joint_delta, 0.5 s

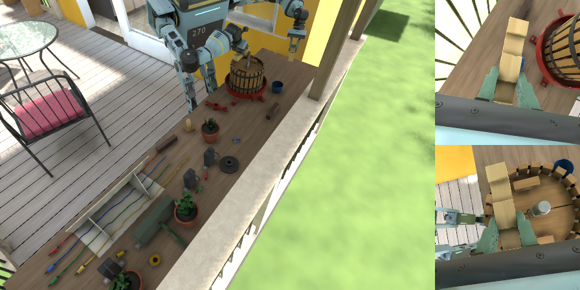R joints 86 7 -78 110 -98 75 -11, 292 135 308, -17 47 -86, 94 34 0, 30. L joints 57 86 -48 102 -75 63 -40, 443 451 294, 32 -39 -86, -77 -64 0, 30. Torso joints 493. Base. Camera 1393 -815 1168, -51 36 -78, 57 82 0

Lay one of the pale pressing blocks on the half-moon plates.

R489501489497487490495470 L500500500500501500500470 B500500500
